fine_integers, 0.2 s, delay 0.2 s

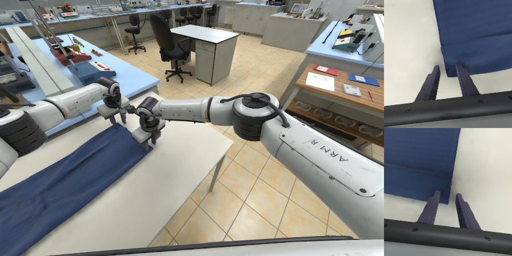R 508 178 823, 13 25 -96, 78 -62 -5, 38. L 658 366 823, 15 27 -95, -78 63 6, 39. Base. Head -3 48. Camera 149 -4 1333, 67 -4 -74, -5 -100 0
50768,17805,82252,-26575,-12785,-3478,3801,65791,36553,82295,-12332,26012,2631,3912,0,0,0,-541,8375

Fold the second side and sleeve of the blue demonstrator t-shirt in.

50792,17839,81640,-26572,-12786,-3487,3200,65792,36538,81784,-12319,26000,2615,3417,1,-1,-3,-544,8375
